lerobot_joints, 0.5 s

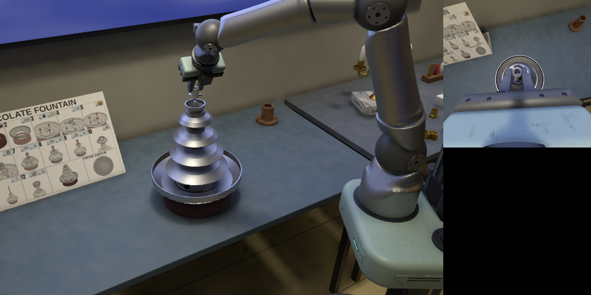R joints -21 17 -40 100 -23 46 65, 554 -216 403, 23 -54 -81, -92 -39 0, 19. Torso joints 504. Base. Camera 476 828 874, 0 -84 -54, -100 -1 1
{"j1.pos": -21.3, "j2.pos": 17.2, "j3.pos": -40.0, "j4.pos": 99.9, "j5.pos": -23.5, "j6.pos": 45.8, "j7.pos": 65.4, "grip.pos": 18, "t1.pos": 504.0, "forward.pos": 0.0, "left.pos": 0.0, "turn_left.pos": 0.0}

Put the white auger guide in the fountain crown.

{"j1.pos": -21.1, "j2.pos": 17.8, "j3.pos": -39.9, "j4.pos": 100.5, "j5.pos": -23.3, "j6.pos": 44.7, "j7.pos": 65.8, "grip.pos": 8, "t1.pos": 504.0, "forward.pos": -0.1, "left.pos": 0.0, "turn_left.pos": 0.0}
